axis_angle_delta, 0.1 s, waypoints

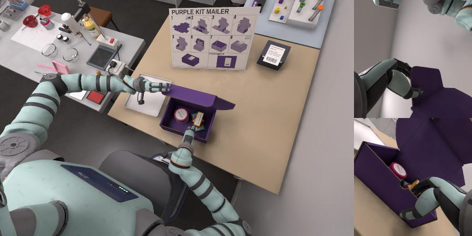R 355 -119 873, 24 3 -97, 96 12 24, 54, tips 12 6 104, 16 74 105, 4 71 106. L 458 10 1069, 39 -91 -17, 32 31 -90, 33, tips 11 -17 104, 19 -62 104, 3 -63 105. Base. Camera 223 -221 1623, 24 25 -94, 43 -89 -13

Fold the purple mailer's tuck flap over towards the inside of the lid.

right position: 0.0 0.0 1.9; rotation: -0.31 -0.31 0.90 0.3; gripper: 6.2; thumb: 0.0 -0.4 0.0; index: 0.1 0.3 0.0; middle: 0.0 0.6 0.0
left position: -1.1 1.7 0.7; rotation: -0.34 0.93 0.16 14.7; gripper: 3.5; thumb: 0.1 0.1 0.0; index: 0.0 -0.1 0.0
base: 0.0 0.0 0.0
